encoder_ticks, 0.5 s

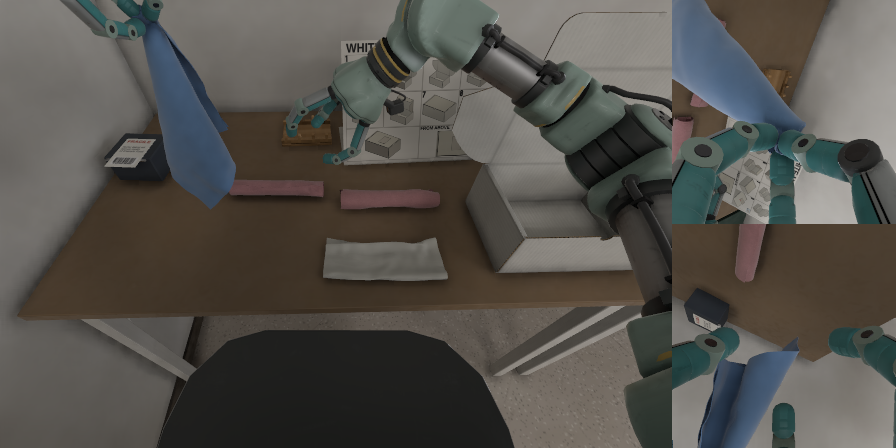R joints 87 25 -67 92 124 -85 -84, 541 38 242, 8 66 -74, -100 10 -2, 70, tips 0 -43 147, 37 21 146, -37 21 146. L joints 119 47 -73 110 -140 124 68, 525 243 424, 67 1 -74, 47 77 43, 5, tips 0 4 144, 11 -7 147, -11 -8 148. Torso joints 303. Base. Head 0 50. Camera 103 1 533, 64 0 -77, 0 -100 0
3034,2327,1287,3092,3454,1083,1092,70,0,-43,147,37,21,146,-37,21,146,3399,2588,1215,3302,458,3460,2818,5,0,4,144,11,-7,147,-11,-8,148,303,0,0,2048,2048,2617

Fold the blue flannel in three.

2935,2233,1378,2998,3315,1265,1013,70,0,-43,147,37,21,146,-38,21,146,3399,2588,1216,3302,458,3460,2818,0,0,1,142,10,-6,146,-10,-5,147,303,0,0,2048,2049,2617
